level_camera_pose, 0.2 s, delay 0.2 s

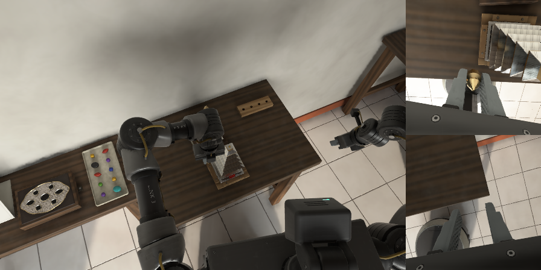R 507 1042 529, -13 93 33, 93 0 36, 36. L 5 1091 475, 0 100 0, 97 0 23, 20. Base. Camera 2095, -1 88 47, 100 2 0
R627761382487593533593500536036 L501773369500600500597500523020 B500500500

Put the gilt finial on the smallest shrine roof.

L517761377500600499586501551000
